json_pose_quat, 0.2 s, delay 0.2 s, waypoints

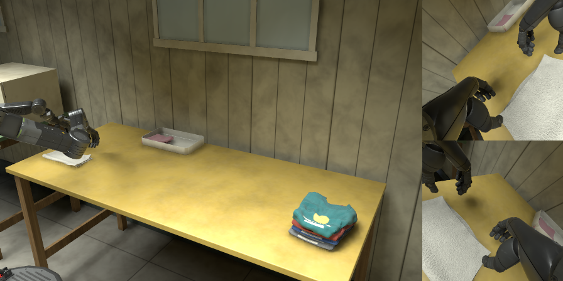R 550 -66 65, -12 4 -99, 94 32 -10, 47, tips 15 16 125, 21 78 125, 4 78 125, -12 78 122, -28 80 109. L 560 124 65, -11 -3 -99, -94 33 9, 46, tips 15 -16 124, 21 -77 125, 4 -78 126, -13 -78 122, -28 -80 109. Base. Camera -735 -1627 905, 78 48 -39, 52 -85 -2
{"right": {"position": [0.550, -0.066, 0.065], "rotation": [0.058, -0.584, -0.809, 0.020], "gripper": 0.047, "thumb": [0.015, 0.016, 0.125], "index": [0.021, 0.078, 0.125], "middle": [0.004, 0.078, 0.125], "ring": [-0.012, 0.078, 0.122], "little": [-0.028, 0.080, 0.109]}, "left": {"position": [0.560, 0.124, 0.065], "rotation": [0.053, 0.577, -0.815, -0.017], "gripper": 0.046, "thumb": [0.015, -0.016, 0.124], "index": [0.021, -0.077, 0.125], "middle": [0.004, -0.078, 0.126], "ring": [-0.013, -0.078, 0.122], "little": [-0.028, -0.080, 0.109]}, "base": [0.000, 0.000, 0.000]}

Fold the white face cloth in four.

{"right": {"position": [0.545, -0.066, 0.066], "rotation": [0.055, -0.574, -0.817, 0.024], "ring": [-0.013, 0.078, 0.123], "little": [-0.027, 0.080, 0.110]}, "left": {"position": [0.560, 0.124, 0.066], "rotation": [0.050, 0.556, -0.830, -0.013], "gripper": 0.047, "thumb": [0.015, -0.016, 0.125], "index": [0.021, -0.078, 0.126], "middle": [0.003, -0.078, 0.125], "ring": [-0.013, -0.077, 0.122]}, "base": [0.000, 0.000, 0.001]}
